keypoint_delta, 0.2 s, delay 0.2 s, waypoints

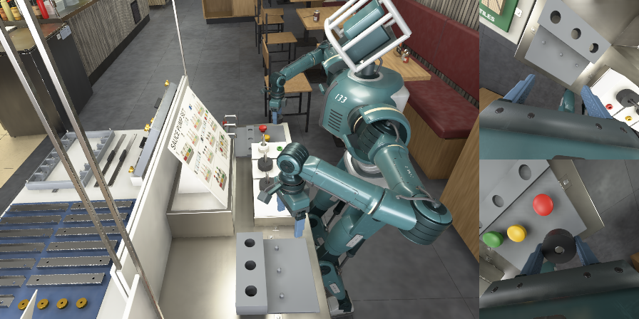R 143 821 1390, 0 100 0, 40 0 92, 57. L 98 662 581, 0 100 -1, -34 1 94, 90. Base. Camera 913, -4 61 79, 100 6 0

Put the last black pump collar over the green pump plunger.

R484462444519500505480500497 L500499501500501499500501499 B500500500
